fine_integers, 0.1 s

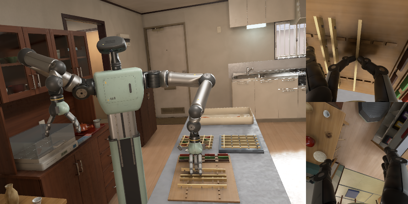R 445 -327 356, 0 0 -100, 0 100 0, 126, tips 0 -75 145, 23 74 147, 0 74 147, -23 74 147. L 485 327 36, 10 -5 -99, -90 42 -12, 0, tips 0 9 144, 23 -100 132, 0 -9 145, -23 -97 134. Base. Camera 1659 -128 687, -96 20 -20, 23 97 -11
44478,-32688,35619,3,-31394,-11,12610,0,-7530,14509,2303,7362,14674,0,7362,14674,-2303,7362,14674,48482,32689,3611,-16526,25928,-1482,43,0,942,14390,2303,-9969,13157,0,-872,14550,-2303,-9737,13379,0,0,0

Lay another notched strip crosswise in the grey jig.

44456,-32698,35647,12,-31409,-15,12610,0,-7528,14510,2303,7360,14675,0,7360,14675,-2303,7360,14675,48143,33314,5820,-16864,25708,-1461,54,0,-880,13351,2303,-9369,13657,0,1866,12890,-2303,-9137,13779,1,-2,-4
